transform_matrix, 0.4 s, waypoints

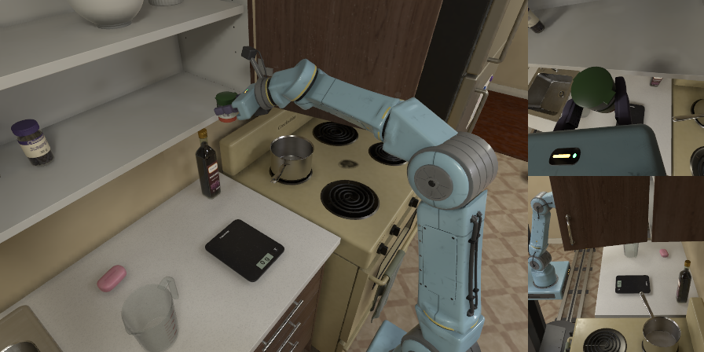R 663 -59 1440, 89 27 -36, 29 -96 0, 42. Camera 142 453 1809, 49 -60 -64, -78 -63 -1
matrix: 0.349 0.289 0.891 0.663 0.104 -0.957 0.270 -0.059 0.931 -0.002 -0.364 1.440; gripper: 0.042

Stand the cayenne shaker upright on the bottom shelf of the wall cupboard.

matrix: 0.352 0.289 0.890 0.731 0.096 -0.957 0.273 -0.060 0.931 -0.010 -0.365 1.439; gripper: 0.028
